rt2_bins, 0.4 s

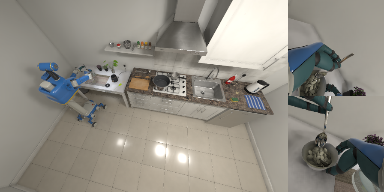R 659 130 29, 16 30 -94, 99 -7 15, 62, tips 15 8 125, 24 85 125, 6 86 126. L 684 215 154, 79 -61 0, -58 -75 31, 0, tips 14 -41 124, 24 -53 125, 7 -53 126. Base. Camera -448 -1580 1569, 50 19 -85, 33 -94 -2

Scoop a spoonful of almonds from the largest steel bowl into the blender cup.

0 128 128 128 130 128 128 89 128 128 128 128 128 128 128 128 128 133 133 111 113 144 129 255 128 128 128 128 128 128 128 128 128 128 128 128
